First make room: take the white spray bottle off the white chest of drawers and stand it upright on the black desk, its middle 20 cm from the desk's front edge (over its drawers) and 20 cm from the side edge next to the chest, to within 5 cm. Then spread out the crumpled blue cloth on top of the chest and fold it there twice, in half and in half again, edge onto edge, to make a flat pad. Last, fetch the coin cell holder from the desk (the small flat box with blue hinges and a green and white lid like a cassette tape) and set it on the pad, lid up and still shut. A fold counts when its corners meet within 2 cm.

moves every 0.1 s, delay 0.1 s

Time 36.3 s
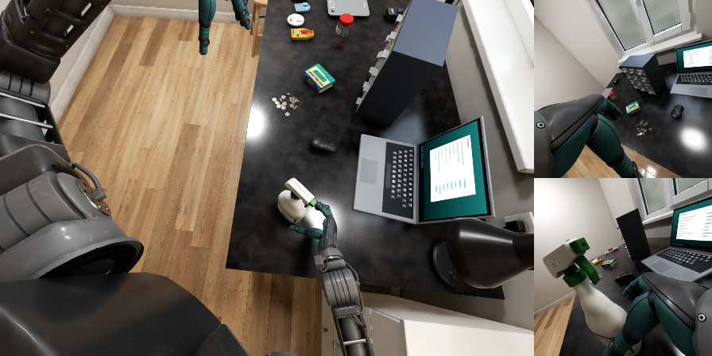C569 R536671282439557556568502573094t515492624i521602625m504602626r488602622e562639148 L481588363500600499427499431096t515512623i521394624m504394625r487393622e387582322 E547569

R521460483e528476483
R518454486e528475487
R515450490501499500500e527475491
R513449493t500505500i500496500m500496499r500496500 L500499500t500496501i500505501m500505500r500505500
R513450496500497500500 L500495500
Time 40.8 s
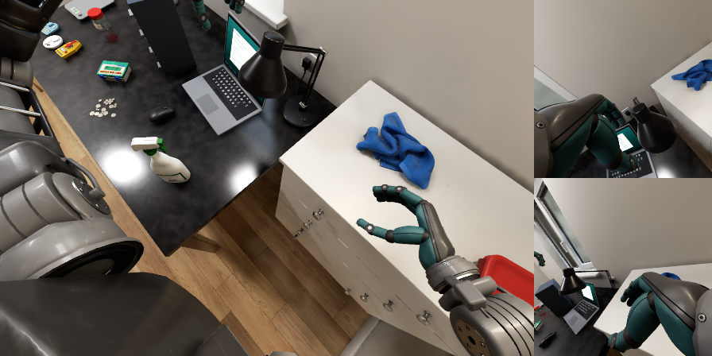C569 R555609275431557546556500583060t515510624i521584625m504584625r488585622e593607147 L481577363500600499427499431060t515490624i521416626m504416625r488415622e388573323 E547569

hold
L504490520500498500500t500498500i500501500r500502500
L508480539500497500500t500491500i500505500m500503500r500504500
L509473551500496501500t500495500i500503500m500502500
L509474550500495500500t501484498i500509499m500506499r500504500
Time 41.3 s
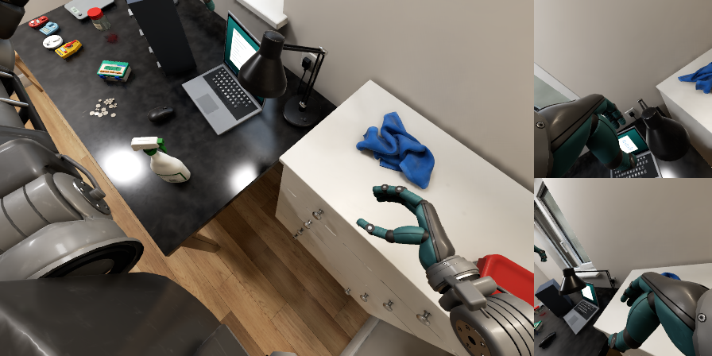C569 R555609275432557546556500583060t515510624i521584625m504584625r488585622e593607147 L484571376499600499430498429051t515485625i521419626m504418625r488418622e391556324 E547569

L510474550500495500500t500497500i500503500m500501500
L510474550500496500500t501489498i500508499m500505499r500504500
L510473551500496500500t499505500i500500501m500503500
L509476547500496500500i500499500
L507485530501497500500t499507501
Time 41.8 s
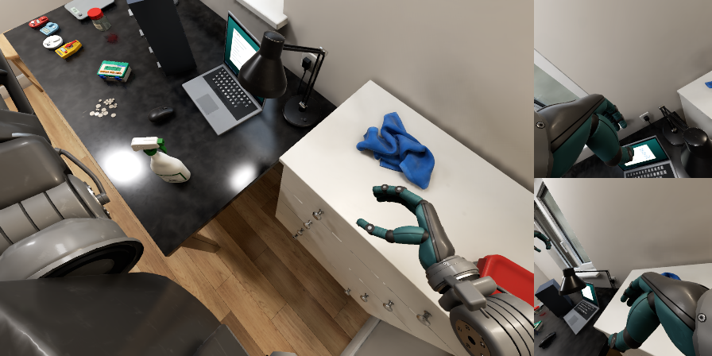C569 R555609275432557546556500583060t515510624i521584625m504584625r488585622e593607147 L488559399499600497435497424039t515478623i521425626m504423625r488423622e404536325 E547569

L503494511
hold
hold
Le499504502
Le499510505
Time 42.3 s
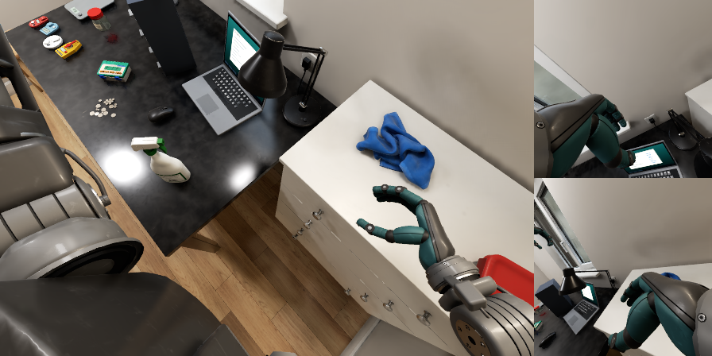C569 R555609275432557546556500583060t515510624i521584625m504584625r488585622e593607147 L489556404499600498436498423045t515483624i521423625m504423625r488423622e411532326 E547569

L500501500e499515508
Le500517509
Le501517509
Le502516508
Le502515507
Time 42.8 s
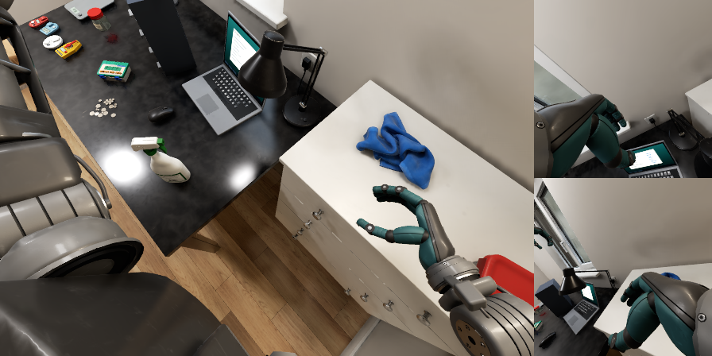C569 R555609275432557546556500583060t515510624i521584625m504584625r488585622e593607147 L489556404499600498436498423045t515483624i521423625m504423625r488423622e411540330 E547569

Le503514507
Le503514507
Le503514506
Le504513506
Le505514506
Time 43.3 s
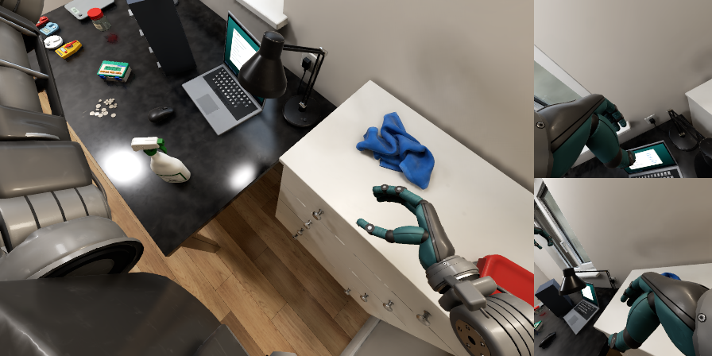C569 R555609275432557546556500583060t515510624i521584625m504584625r488585622e593607147 L489556404499600499436498423045t515483624i521423625m504423625r488423622e413547334 E547569

Le505512505
Le505512505
Le506511505
hold
L500501500
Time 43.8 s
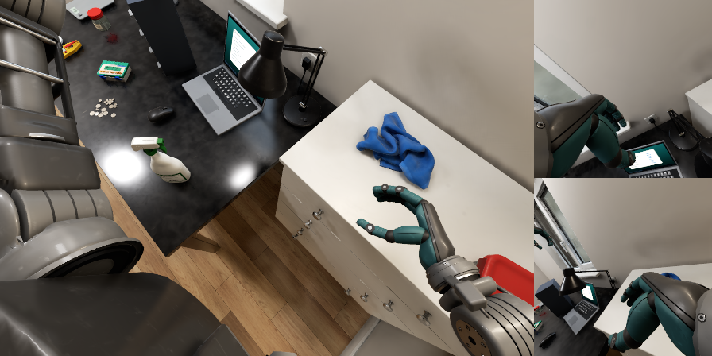C569 R555609275432557546556500583060t515510624i521584625m504584625r488585622e593607147 L489556404499600498436498423045t515483624i521423625m504423625r488423622e415553336 E547569

hold
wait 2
B500500497
B500500485
B500500468
B500500456
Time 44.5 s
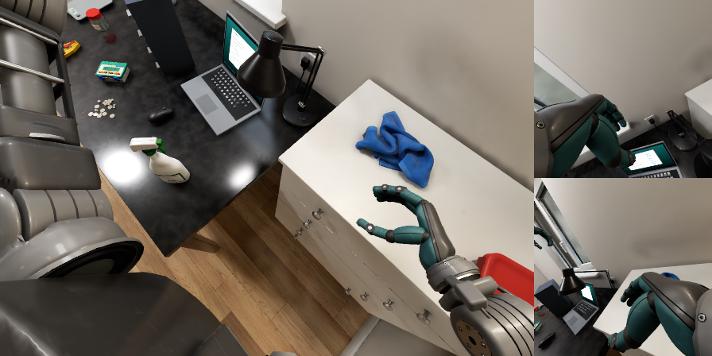C569 R555609275431557546556500583060t515510624i521584625m504584625r488585622e593607147 L489556404499600499436498423045t515483624i521423625m504423625r488423622e415553336 E547569

B500500458
B500500472
hold
hold
hold
